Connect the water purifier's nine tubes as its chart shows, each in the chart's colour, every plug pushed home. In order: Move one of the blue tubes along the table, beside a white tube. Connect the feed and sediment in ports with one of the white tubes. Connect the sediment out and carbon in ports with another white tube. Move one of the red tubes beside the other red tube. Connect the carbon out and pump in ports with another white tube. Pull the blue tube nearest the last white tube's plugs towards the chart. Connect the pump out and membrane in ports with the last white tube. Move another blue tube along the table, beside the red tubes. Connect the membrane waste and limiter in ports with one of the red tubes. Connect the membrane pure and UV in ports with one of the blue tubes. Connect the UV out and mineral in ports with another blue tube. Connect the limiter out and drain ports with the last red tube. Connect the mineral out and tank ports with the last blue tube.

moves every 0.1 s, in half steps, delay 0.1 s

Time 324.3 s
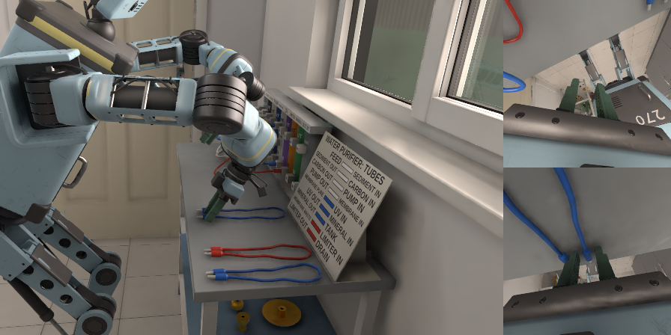C520 R479627498450586492517501401020e487539440 L470593552442581489466464413028e454528614

hold
hold
Le501516506
Le502534512
Le500542512
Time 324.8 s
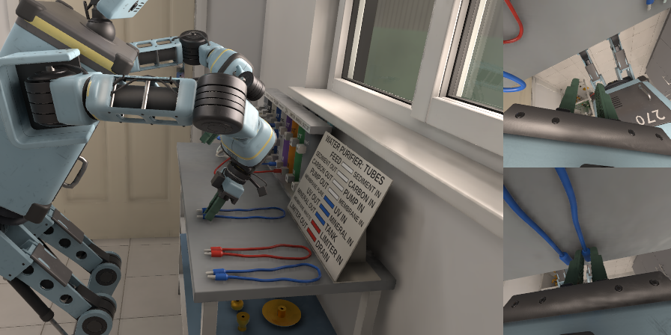C520 R479627498450587492517501401013e487539440 L470592552442581490466464413028e454529614

Le500544512
L502500498e499538508
R500498498 L502508489502496500500e506530497
R499488496500500500500 L506514475506492499500e511512482
R501472494506500501500 L508526452512486498500e519508462
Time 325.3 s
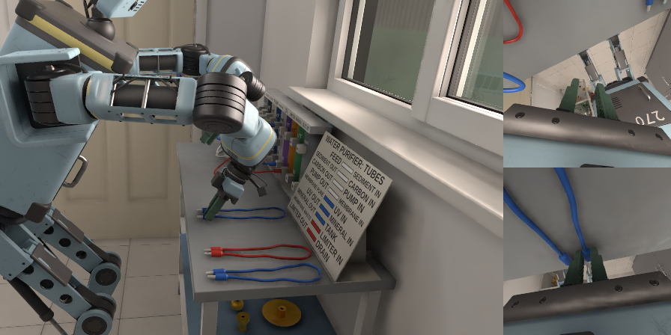C520 R479627498451587492517500401013e487539440 L471593551442581489466464413028e454539616

R504460487515500503500 L512534431515480495500e526504442
R503462473528500507500 L516548412519476494500
R505466462540500509500 L521556401524472496500e531524405
R509476450553500511500 L519558393524470498500e526532398
R510482443559500514500 L518556395524470498500
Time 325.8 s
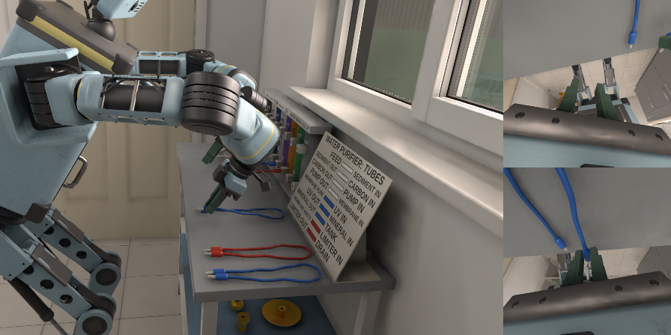C520 R480618492448585509517520404013e482537424 L474604532447584492483480403028e461542599

R508486446557500512500 L518550407522472498500
R508486454550500509500 L514542422518478499500
R506490468536500508500 L510530445512484498500
R505496481521500504500 L506520466508490499500
R503498493511500502500 L506510487
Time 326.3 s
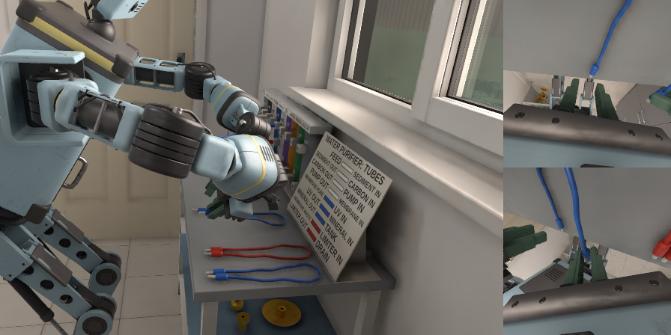C520 R483614479441567546513564424013e469547401 L478616509450586496505499400028e463549572

hold
L500500500
hold
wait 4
L500500502
hold
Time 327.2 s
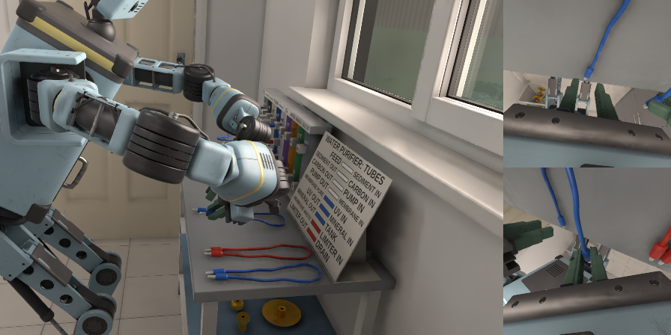C520 R483614478441564549513567427013e468548400 L479617507450587497507500400028e463550570

hold
hold
L491512497500506500500
L485526495500512500500
L482542493500514500500
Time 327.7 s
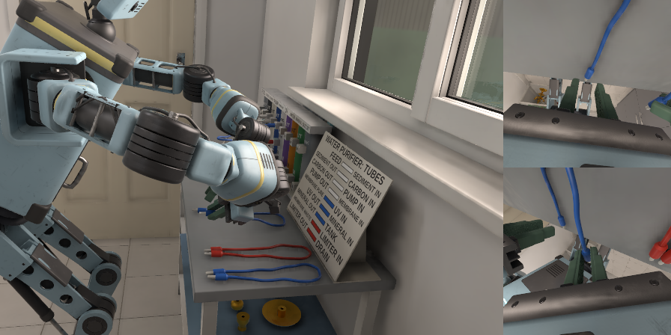C520 R483614478441564549513567427013e468548400 L477619507450587498504500400028e463551570

L487550494500512500500
L492544499500508500500
L498528500
L500514500
hold
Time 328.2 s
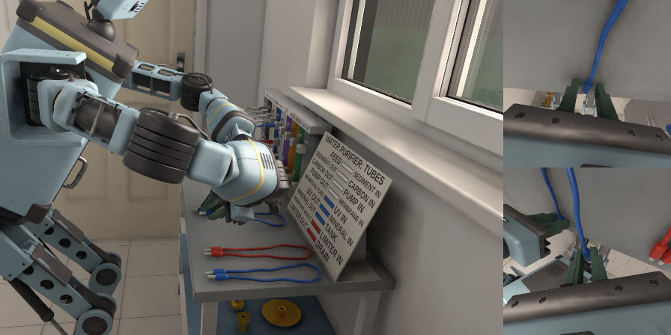C520 R483614478441564549513567427013e468548400 L475628506449586502496500400029e462557566

hold
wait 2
R500500500
hold
L500506500500500500471
hold
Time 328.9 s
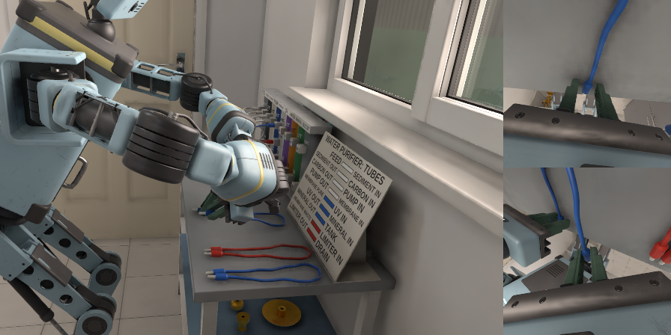C520 R483614478441564549513567427013e468548400 L475628506450586502496501400028e462557565

hold
hold
R500500500498498500500
R502496498496494499500 L500498498
R503490495493486497500 L500490500
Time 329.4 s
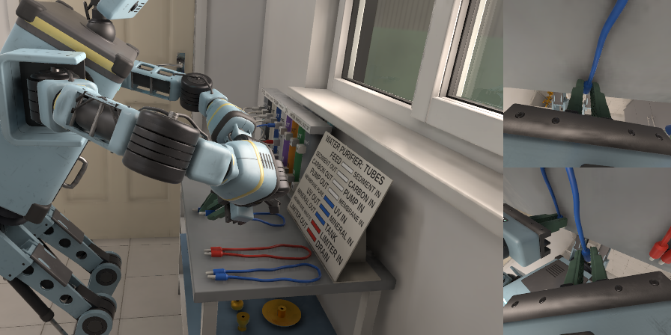C520 R483614478440564548513567427013e468548400 L475628506449586503496501400013e462557565

R505482493489474496500 L499472506498502498500
R504476491483462495500e535470547 L496458523500508500500
R506468491478452492500 L487450561500520500500
R510464488478446490500 L479446597500532500500
R510464486477444488500 L478446614500544500500
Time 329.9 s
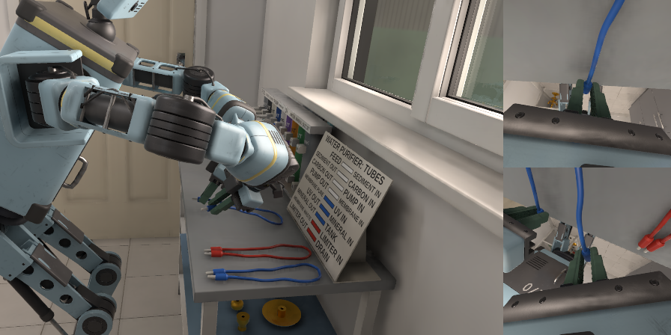C520 R484609476434572522537557426013e475542409 L474620512450587506489500401013e463551572

R508464486479444484500 L482448611500552502500
R508464486482446481500 L489448596500556502500e492450556
R508466486484446481500 L494448580502556500500
R508466486486444480500e506456531 L497450574502556500500
R510464486488444478500 L497450574500556500500
